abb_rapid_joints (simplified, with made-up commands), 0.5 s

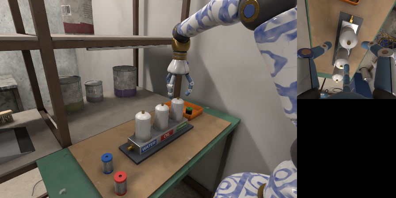R joints -12 27 -39 84 17 74 169, 528 -130 215, 1 0 -100, -95 30 -1, 84, tips 0 -50 146, 43 25 146, -44 25 146. Torso joints 471. Base. Camera 151 445 460, 64 -67 -38, -72 -70 3
MoveAbsJ [-11.7,27.0,-38.7,84.4,17.3,74.3,169.0], v10, fine, tool0;
g_MoveTo 84.1;
Set_thumb [0.0,-49.8,146.2];
Set_index [43.4,24.5,146.2];
Set_middle [-43.7,25.4,146.4];
Set_torso [471.3];
Set_base [0.0,0.0,0.0];

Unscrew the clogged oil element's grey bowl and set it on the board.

MoveAbsJ [-20.9,24.0,-36.2,88.3,15.0,72.3,172.7], v200, fine, tool0;
g_MoveTo 84.8;
Set_thumb [0.0,-50.0,146.2];
Set_index [43.7,24.9,146.2];
Set_middle [-44.3,25.8,146.4];
